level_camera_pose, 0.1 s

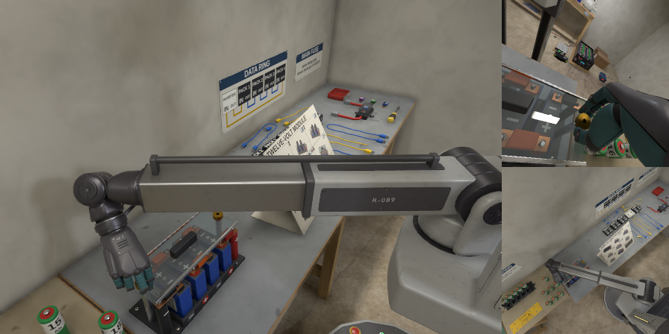R -241 611 465, 0 100 0, 61 0 -79, 25, tips 15 26 122, 23 66 123, 6 66 123, -9 31 78, -18 32 70. Base. Camera 762, 0 55 83, 100 0 0
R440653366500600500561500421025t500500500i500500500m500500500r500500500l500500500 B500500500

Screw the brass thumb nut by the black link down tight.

R440653366500600500560500420008t502518494i499494498m500490496r500499496l502499496
